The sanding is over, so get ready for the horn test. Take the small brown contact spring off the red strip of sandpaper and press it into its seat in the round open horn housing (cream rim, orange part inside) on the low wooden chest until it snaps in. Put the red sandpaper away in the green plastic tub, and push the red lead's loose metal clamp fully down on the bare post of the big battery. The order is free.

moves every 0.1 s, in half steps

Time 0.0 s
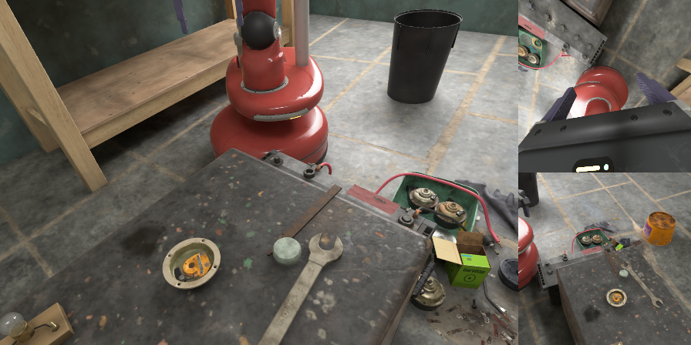C540 R467553435500600500400500493110e492485518

R499500501500500500460
R510508496499498499460
R524520487499496499460
R543538478496494499460
R560554469493490499460
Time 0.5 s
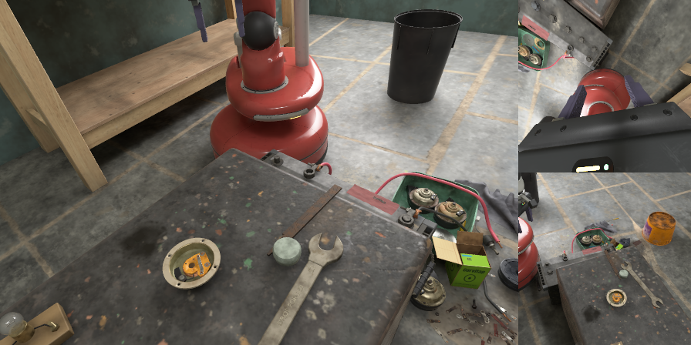C540 R474559432501600498401501490070e492485517

R574564464492486497460
R581568460490484496460
R584570460489480494460
R585572458487480493473
R584572457487480493500
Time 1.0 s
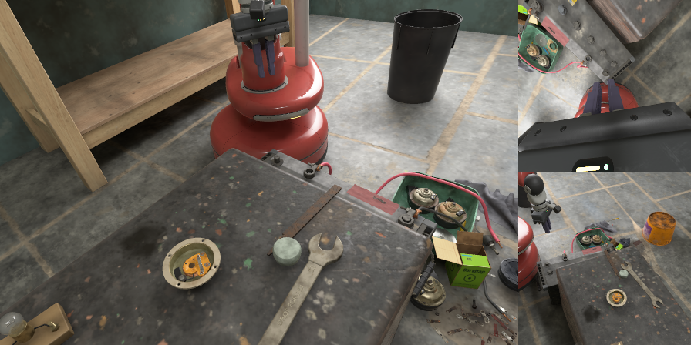C540 R496578420506599489404503473013e491485508

R584572457486478494500
R582570458485478493500
R585570458485478493500
R585570458486478494500
R585570458486478494500
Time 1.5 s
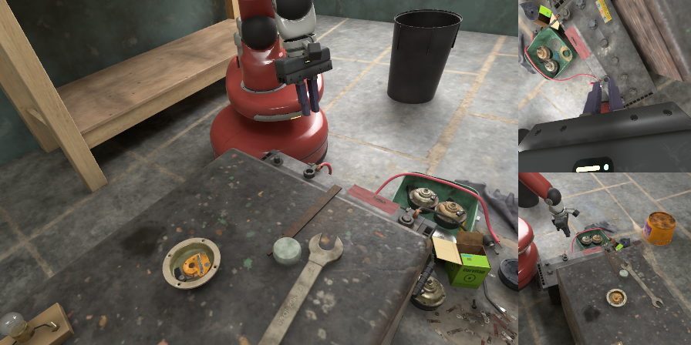C540 R520598409514597480412503453013e491487489

R584570457485478493500
R584570457487478493500
R585570458487480493500
R585570458487482493500
R582570458487482496500
